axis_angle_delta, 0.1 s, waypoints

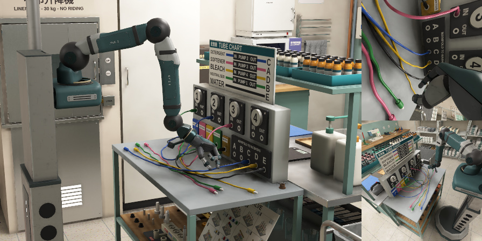R 525 -289 77, 11 -63 -77, 98 20 -3, 10, tips 15 28 124, 15 64 125, 6 43 74. Camera -392 -2022 707, 40 89 -22, 91 -41 0

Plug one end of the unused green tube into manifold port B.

position: -1.5 -1.8 -2.8; rotation: 0.30 -0.34 -0.89 4.3; gripper: 1.1; thumb: 0.0 0.0 0.0; index: 0.0 0.1 0.1; middle: 0.0 0.1 0.0
